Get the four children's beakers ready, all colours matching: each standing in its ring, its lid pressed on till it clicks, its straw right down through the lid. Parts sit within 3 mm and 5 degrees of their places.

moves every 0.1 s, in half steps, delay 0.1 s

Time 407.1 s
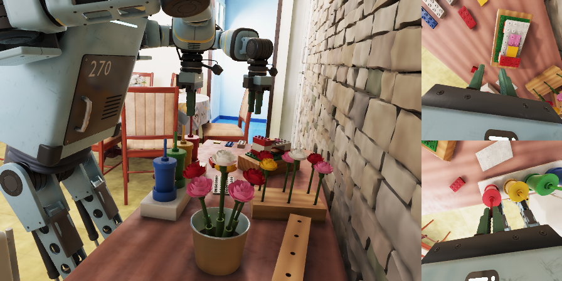C515 R488549482499600500479499402006e488470409 L543549516501600500544500410032e498483578

R500538500
R502522499
R502512499
R500510500
R500508500
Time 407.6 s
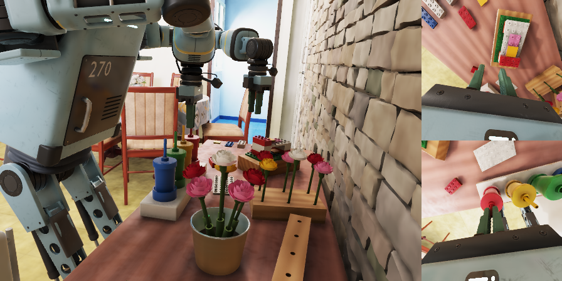C515 R488557482499600500479500402006e488475411 L543549516501600500544500410032e498483578

R500506500
hold
R500506500499500498516
hold
hold
R500500500
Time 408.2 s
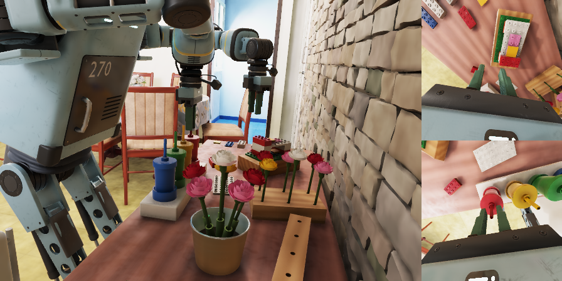C515 R488558482500600499479499402022e488475412 L543549516501600500544500410032e498484578

R500496500
R500478500
R502458499
R510444497
R517436495501500502538
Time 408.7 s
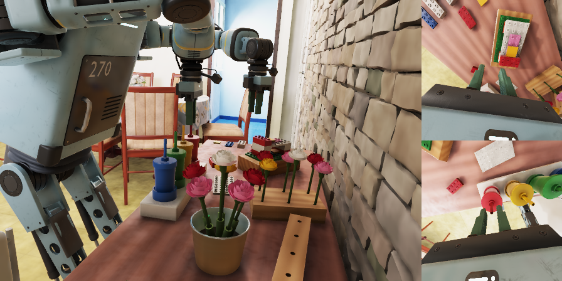C515 R488552482500600500479500402022e488473411 L543549516501600500544500410032e498483578

R531432494
R541432491
R535444493
R525460493
R514480496
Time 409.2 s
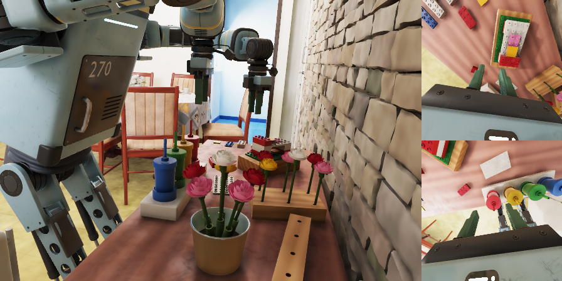C515 R496535480499600500479500402060e487466407 L543549516501600500544500410032e498483578

R506492498
hold
hold
hold
hold
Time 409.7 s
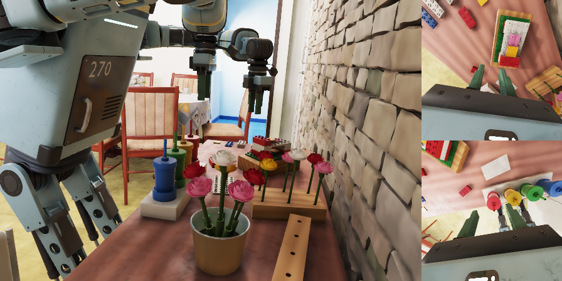C515 R498534480500600500479500402060e487465406 L543549516501600500544500410032e498484578

hold
hold
hold
hold
hold
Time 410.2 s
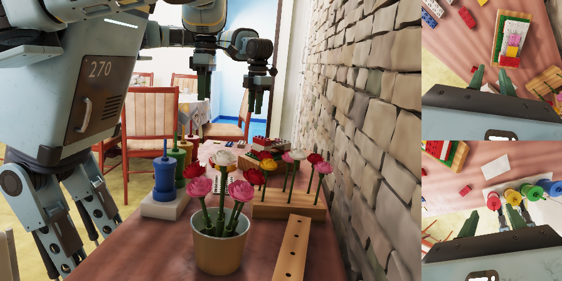C515 R498534480500600500479500402060e487465406 L543549516501600500544500410032e498484578

done
